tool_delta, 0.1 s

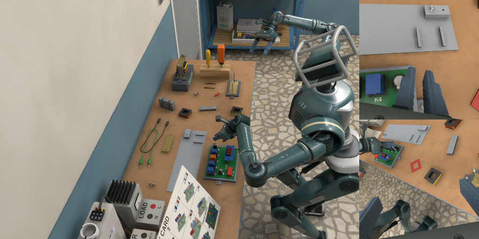R 318 1055 1663, -55 62 -56, -46 34 82, 110. L 50 1278 1253, -57 76 32, 49 0 87, 13. Base. Camera 1357, -7 67 74, 99 11 0

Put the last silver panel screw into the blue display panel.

R500500500 L535503536503500497506 B500500500
